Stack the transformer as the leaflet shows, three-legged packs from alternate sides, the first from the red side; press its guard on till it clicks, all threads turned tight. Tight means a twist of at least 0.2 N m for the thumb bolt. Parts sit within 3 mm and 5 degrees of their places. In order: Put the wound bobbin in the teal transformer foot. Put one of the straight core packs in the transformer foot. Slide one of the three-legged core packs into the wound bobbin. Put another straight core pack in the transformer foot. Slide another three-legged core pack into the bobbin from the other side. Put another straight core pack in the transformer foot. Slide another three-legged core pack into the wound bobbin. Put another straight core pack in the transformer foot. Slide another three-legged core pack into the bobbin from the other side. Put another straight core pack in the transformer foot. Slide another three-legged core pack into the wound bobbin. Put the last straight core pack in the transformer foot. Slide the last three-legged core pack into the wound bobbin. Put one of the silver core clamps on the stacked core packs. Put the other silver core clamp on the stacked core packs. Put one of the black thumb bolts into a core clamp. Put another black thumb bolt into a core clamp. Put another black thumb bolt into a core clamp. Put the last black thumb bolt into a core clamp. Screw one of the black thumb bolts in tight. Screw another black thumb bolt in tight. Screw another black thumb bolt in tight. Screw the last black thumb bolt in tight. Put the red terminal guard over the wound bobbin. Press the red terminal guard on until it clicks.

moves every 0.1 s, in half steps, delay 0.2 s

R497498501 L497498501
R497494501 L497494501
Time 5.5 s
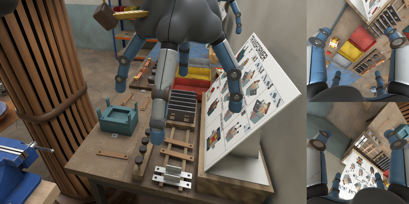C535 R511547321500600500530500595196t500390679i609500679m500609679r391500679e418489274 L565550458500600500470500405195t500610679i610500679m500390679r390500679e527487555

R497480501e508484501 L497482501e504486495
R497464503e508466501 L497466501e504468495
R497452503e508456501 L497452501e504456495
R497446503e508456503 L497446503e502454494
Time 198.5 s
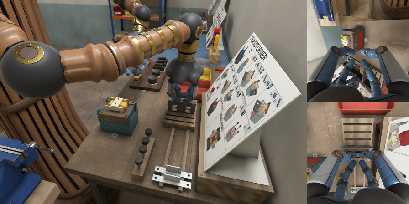C535 R531604404504599516552512415020t500480679i520500678m500519679r480500679e444539330 L476590437482570431444550566035t500528679i527500679m500472679r472500678e455535584

R505532521
R502534513
R499532504
R496528499e498508506
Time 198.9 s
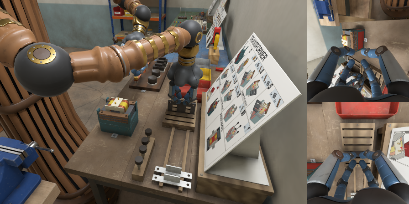C535 R532611409504599516552512415020t500480679i520500678m500519679r480500679e445542336 L476590437482570431444550566035t500528679i527500679m500472679r472500678e455535584

R496522499e501504504
hold
R496502499
Rt500503500i498500500m500497500r502500500
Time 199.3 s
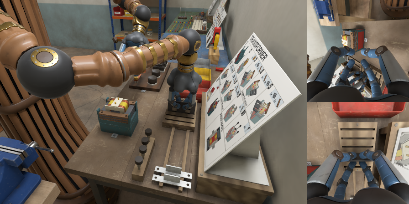C535 R532616409504599516552512415020t500480679i520500678m500519679r480500679e445543336 L476590436482570431444550566035t500528679i527500679m500472679r472500678e455536584

Rt500506500i496500500m500495500r505500500
hold
Rt500501500i495500500m500495500r505501500
Rt500500499i495500500m501499500r500500499
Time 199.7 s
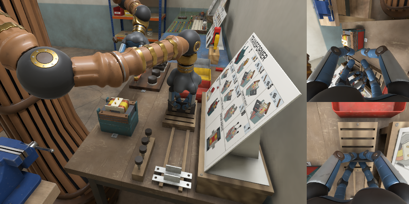C535 R532616409504599516552512415014t500483680i518500679m500517679r482500679e445544336 L476590437482570431444550566035t500528679i527500679m500472679r472500678e455535584

Rt500505497i496500498m501495497r505500497
Rt500511495i491501494m501489493r511499494
Rt500514493i485501490m501483490r517499491
R498494499t500513493i485501490m501483489r517498490
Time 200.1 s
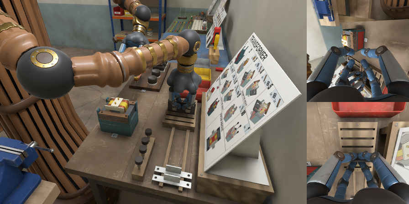C535 R532616409504599516552512415011t500484679i515499679m499515679r484500678e445543336 L476590437482570431444550566035t500528679i527500679m500472679r472500678e455536584

R498476499i487502492m502483490r516497491
R496456499
R491440495503500499500i488503493r515496491
R482428492507500498500e492484470
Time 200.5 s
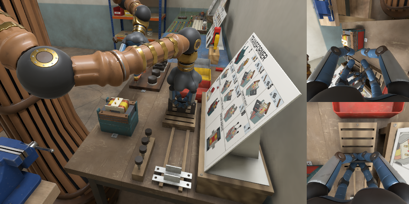C535 R532612409504599516552512415007t500487678i513498677m498513678r486502678e445542335 L476590437482570431444550566035t500528679i527500679m500472679r472500678e455536584

R467418480514500496500e473492450
R453414471521500495500e451506439
R445414468525500494500e443514440
R443416470525500496500i488504493m503484491r515494491e440516447
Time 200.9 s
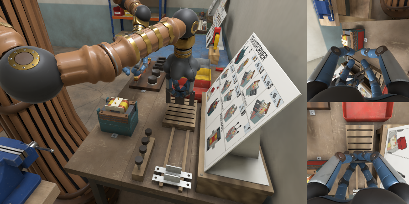C535 R526595406507596526552518416007t500487678i513498677m498513678r486502678e438541325 L476590437482570431444550566035t500528679i527500679m500472679r472500678e455536584

R441418469525498496500e438518453
R440422466527498497500e433522455
R431436461527500495500e418536461
R420450457527500495500i488505493r516494491e404546466
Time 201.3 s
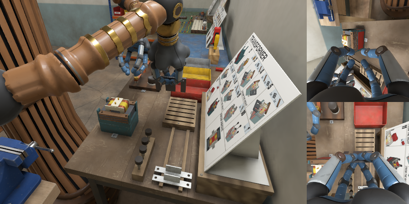C535 R514577399512589543553531421007t500487678i513498677m498513678r486501678e423546313 L476590437482570431444550566035t500528679i527500679m500472679r472500678e455536584

R410468454527498495500e392556477
R407486451527498497500e382564491
R407502451527498497500i488506493m504484490r516493490e379568507
R411516452525498496500e378568521
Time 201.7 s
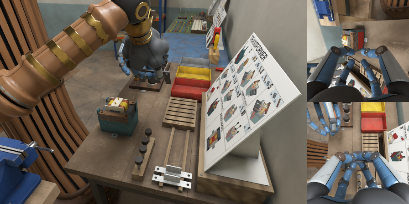C535 R498570391516580558555541427007t500487678i513499677m498513678r486501678e406555308 L476590437482570431444550566035t500528679i527500679m500472679r472500678e455535584

R420528457525498496500e386566535
R426534462522498497500t499512493r516492490
R432542466520498496500
R437550469520498496500
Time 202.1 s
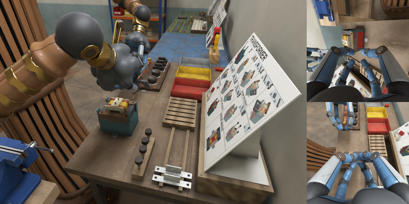C535 R480574381519567571557552436007t500487678i513499677m498513678r486501678e377570312 L476590436482570431444550566035t500528679i527500679m500472679r472500678e455536584

R440552471520498498500
R442554471518498498500t499511493i488507493r516491490e434530555
R444556472518498498500e431508527
R457550479515498499500e444494502
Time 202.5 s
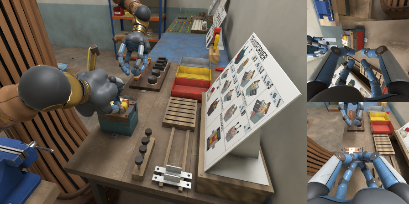C535 R465586374522554582559559445007t500487678i513499677m498513678r486501678e353584330 L476590436482570431444550566035t500528679i527500679m500472679r472500678e455536584

R475542487e470496500
R489526494502498501500e491500501
R496510501t499512494m505484490r516490490e501500498
hold
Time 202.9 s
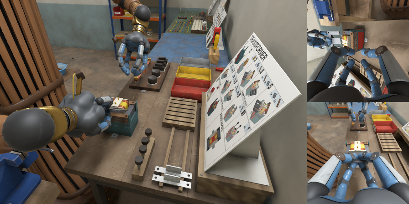C535 R459594371522547585560562450007t500487678i513499677m498513678r486501678e345584332 L476590436482570431444550566035t500528679i527500679m500472679r472500678e455535584

R497498501
L496498501
hold
Rt499512493i488508493m506484490
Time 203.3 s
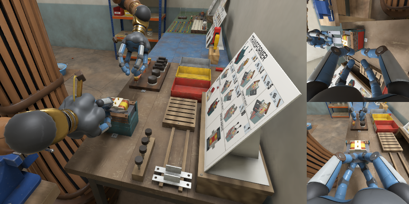C535 R459595371521548585560562450007t500487679i513499677m498513678r486501678e345584331 L476590436482570431444550566035t500528679i527500679m500472679r472500678e455536584

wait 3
Rt499512493
R497498501t499512493
Rt499512493i489509493
Rt499512493
Rt499512493
R497498501503500499500t499512493m507484490
R497500501t499511493m507485491r515490491
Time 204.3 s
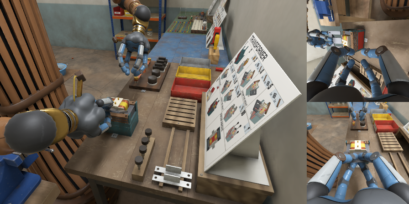C535 R459595371521548585560562450007t500487679i513499677m498513678r486501678e345584332 L476590436482570431444550566035t500528679i527500679m500472679r472500678e455536584

R497512501t498510494i491508495m507486492r513491492
R496526499t498510494m507487492
R495534496t498509495i492507495m507488493r512492493e491490484
R496536494t498509495i492507495r511492493e486480468
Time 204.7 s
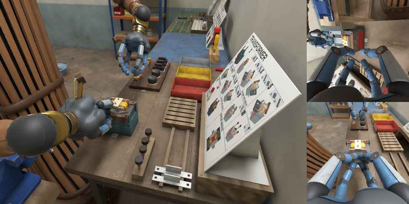C535 R459598371521547586561562451007t500487679i513499677m499513678r486501678e344585333 L476590436482570431444550566035t500528679i527500679m500472679r472500678e455536584

R495536490t498509495m507488493e492486480
R495534490t498508495i493507496
R496530492t498508496i494507497r511492494
R497524497t498507496r512492493
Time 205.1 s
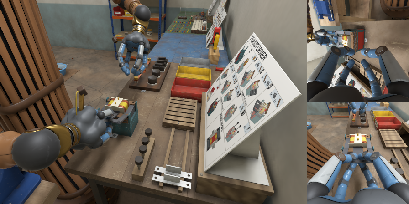C535 R459605370521546586561563451008t500487678i513499677m498514679r485501678e342582329 L476590436482570431444550566035t500528679i527500679m500472679r472500678e455536584

R499514504t498507496m508487492
R502506511t498507496
R504504520t498506497e503496491
R505504527t498506497m509485491e500490481
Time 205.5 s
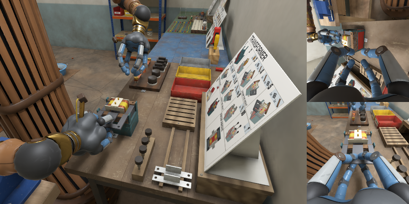C535 R459609369522545587561563452009t500487678i514499677m497516680r484503679e342583331 L476590436482570431444550566035t500528679i527500679m500472679r472500678e455535584

R506504532t498506497e501484473
R506504536t498506497e500480468
R505502534t498506497e504484472
R505502529t500507496i491502495m503487492r513497492e505488479
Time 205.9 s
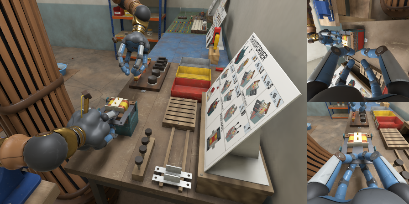C535 R460609375522545587561563452009t500487678i514498677m497516680r484503679e342581327 L476590436482570431444550566035t500528679i527500679m500472679r472500678e455536584

R502502518
hold
hold
R499502504496500501500
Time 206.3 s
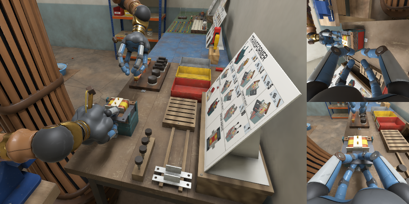C535 R461609379522545586561563452009t500488677i513498677m496516679r484503679e342579323 L476590436482570431444550566035t500528679i527500679m500472679r472500678e455536584

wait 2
R498504506t500505498i494502497m503491495r509497495
Rt500501500i498501500m501497499r503499499
Rt500499500i501500500m500501500r499500500
Rt500498500i502500500m500501500r499500500
Rt500498500i503500500m500502500r498500500
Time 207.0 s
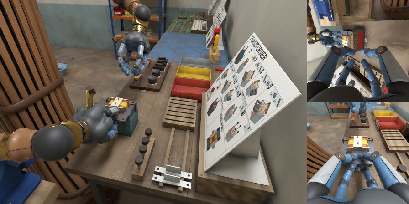C535 R461609379522546586561563451010t500487678i513498677m496517680r483504680e342579323 L476590436482570431444550566035t500528679i527500679m500472679r472500678e455536584

Rt500498500i503501500m501503500r497500500
Rt500497500i504501500m501504500
Rt500497500i501500500
Rt500497500
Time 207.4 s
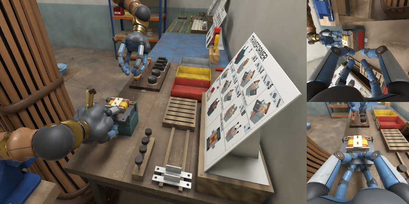C535 R462610379522546586561563451014t500485678i516498677m496518680r481504680e342579323 L476590436482570431444550566035t500528679i527500679m500472679r472500678e455536584

hold
R497500497
R494498485i499501500
R492494474
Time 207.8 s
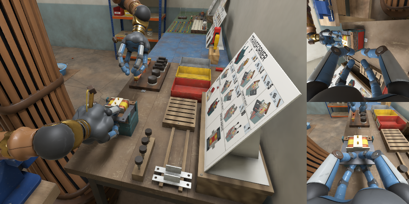C535 R461610380521547586561563451020t500482678i518498677m497521680r479504680e342579323 L476590436482570431444550566035t500528679i527500679m500472679r472500678e455536584

R490484467t500501500
R490478469t500500501i501501500m501500499r500498499
R492478480t500499501i502501501m502500499
R497482497i503501502m503500500r500497500
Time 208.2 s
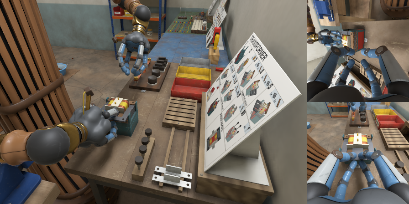C535 R460608375522547586560562450021t500481678i517498677m497521680r479504680e341577321 L476590436482570431444550566035t500528679i527500679m500472679r472500678e455536584

R502490513t500499500m502500500
R504498525t500499500i502501501
R505502534
R507502534
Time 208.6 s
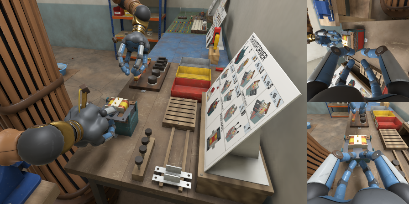C535 R460605374521547586561562451022t500480679i520499679m499521679r479501679e341577321 L476590436482570431444550566035t500528679i527500679m500472679r472500678e455536584

R505502527r499500500
R502502518
hold
Rr499500500
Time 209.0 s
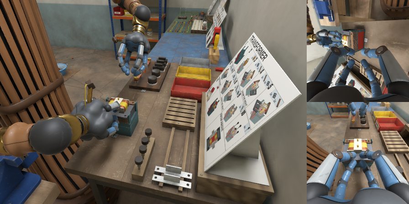C535 R462605380521547586561562451022t500480679i520500679m500521679r480500679e342578322 L476590436482570431444550566035t500528679i527500679m500472679r472500678e455536584

hold
Rr498500500
hold
Rr499500500
hold
Rr501500500
R497496497
R493484478
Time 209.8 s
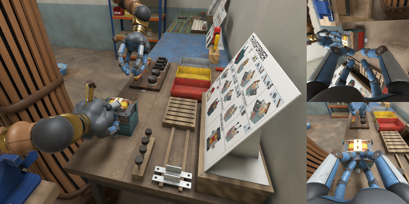C535 R462606381521547586561562451022t500480679i520500679m500521679r478500679e342578322 L476590436482570431444550566035t500528679i527500679m500472679r472500678e455536584

R491472459496498499500i499500500m500499500
R504472451488492492500
R523478453482486485500
R534488463476482483500
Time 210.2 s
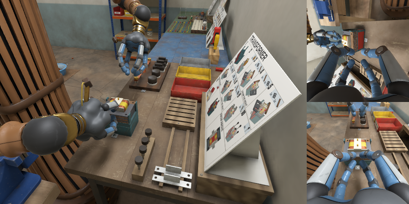C535 R462601373521550584564558450021t500480679i520500679m500520679r479500679e343575318 L476590436482570431444550566035t500528679i527500679m500472679r472500678e455536584

R539494473474482483500
R540494476475482481500i501500500
R540494478475482481500
R538496477474482483500e554462460
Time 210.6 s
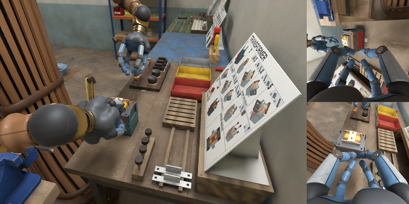C535 R470600365517562576577540451021t500480679i520500679m500520679r479500678e355569309 L476590436482570431444550566035t500528679i527500679m500472679r472500678e455536584

R538496477474480484500
R540496476474478484500
R540496476474478484500
R540496476476476485500
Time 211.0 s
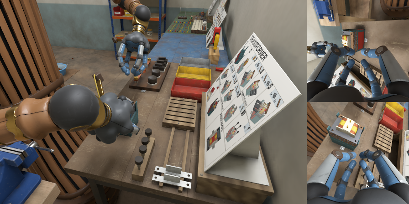C535 R478600361514573567587523457021t500480679i520500679m500520679r479500678e364562302 L476590436482570431444550566035t500528679i527500679m500472679r472500678e455536584

R538496477477476488500
R538496477477476488500
R538498477474474489500e560452479
R540500478476474490500e561452483
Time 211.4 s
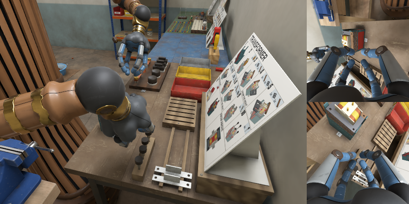C535 R489600354510584553597505474021t500480679i520500679m500520679r479500678e380552295 L476590436482570431444550566035t500528679i527500679m500472679r472500678e455536584

R540502478476474490500
R537506479475474491500
R535508478475474491500
R534510480477472494500
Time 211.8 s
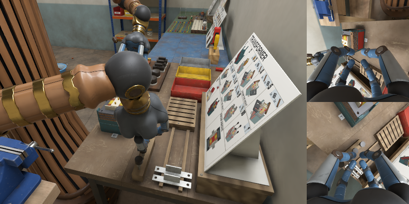C535 R497600349507591541600496493021t500480679i520500679m500520679r479500678e390544293 L476590436482570431444550566035t500528679i527500679m500472679r472500678e455535584

R534512480479472495500
R534516480478472497500
R534520480478470497500e559464508
R534520480478470497500
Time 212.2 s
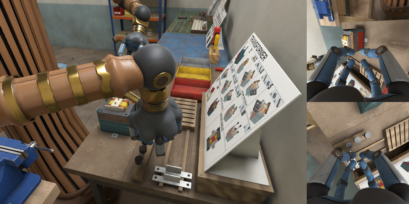C535 R505604344503597526599493516021t500480679i520500679m500520679r479500678e402537293 L476590436482570431444550566035t500528679i527500679m500472679r472500678e455535584

R532522481477472498500
R529522483477472498500
R527520484479474499500
R521516488485480499500
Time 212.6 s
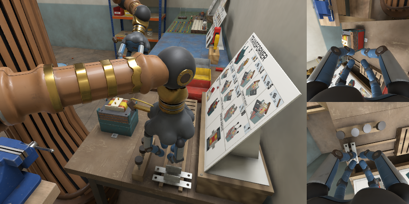C535 R513610338500600508591497541021t500480679i520500679m500520679r479500678e416529296 L476590436482570431444550566035t500528679i527500679m500472679r472500678e455536584

R511510493490488499500
R503502497494494498500
R499498497
hold
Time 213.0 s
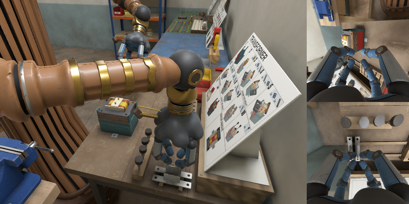C535 R517612336500600500586500551021t500480679i520500679m500520679r479500678e421527299 L476590436482570431444550566035t500528679i527500679m500472679r472500678e455536584

hold
hold
R498516499
R496534499
R496538499e505514510
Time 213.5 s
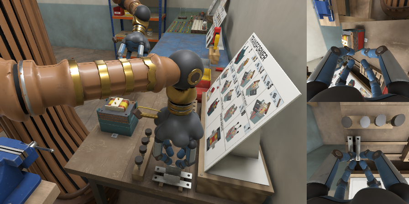C535 R517613336500600500586500551021t500480679i520500679m500520679r479500678e420528299 L476590436482570431444550566035t500528679i527500679m500472679r472500678e455536584

R498534499
R497530501
R497524501
R498512499
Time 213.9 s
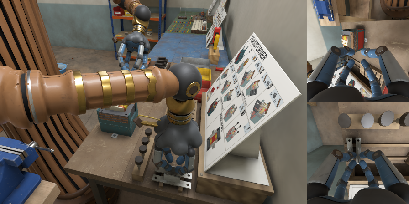C535 R517621336500600500586500551021t500480679i520500679m500520679r479500678e421531301 L476590436482570431444550566035t500528679i527500679m500472679r472500678e455536584

hold
hold
Rt500502500i497500500m500498500r502500501
Rt500504500i495500500m500495500r504500500
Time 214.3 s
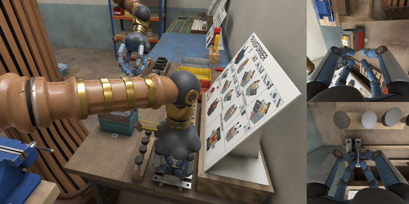C535 R517624336500600500586500551021t500480679i520500679m500520679r480500678e421532301 L476590436482570431444550566035t500528679i527500679m500472679r472500678e455536584

Rt500504500i495500500r504500500
Rt500504500i494500500m500495500r505500500
Rt500504500i494500500m500495500r505500500
Rt500504500i496500499m500499500r505500500
Rt500501499i496500498m500497498r503500498
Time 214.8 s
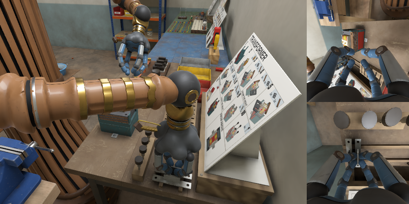C535 R517624336500600500586500551013t500484679i516500679m500516679r484500679e420532301 L476590436482570431444550566035t500528679i527500679m500472679r472500678e455536584

Rt500503497i492499495m500492495r507500495
Rt500506496i488499493m500488493r510500493
R497498501t500505497i491499495m499491495r507501496
R497496501i492499496m499493497r506502497
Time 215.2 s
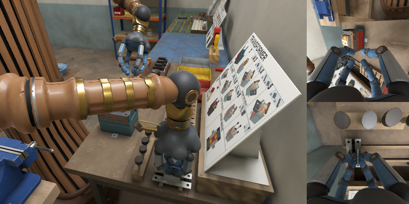C535 R517624336500600500586500551010t500485678i513501679m500514679r486500679e420532301 L476590436482570431444550566035t500528679i527500679m500472679r472500678e455536584

R497482501i492498496
R496464501
R490444505503500499500m499493496r506503497
R483428511507500498500e488472479
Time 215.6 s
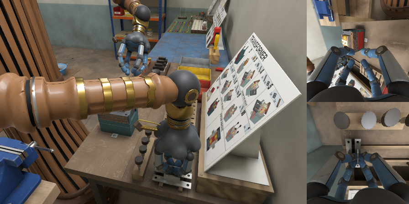C535 R517622336500600500586500551008t500486678i513501679m500513679r487499678e420531300 L476590436482570431444550566035t500528679i527500679m500472679r472500678e455536584

R476416515509500499500t500506497i490498494m499491495r508503496e483468475
R473408518511500498500i489498494r509503495e479474476
R472404520511500498500t500507496i489497493m498490494e477472475
R471404522513500498500r509503495e482474479
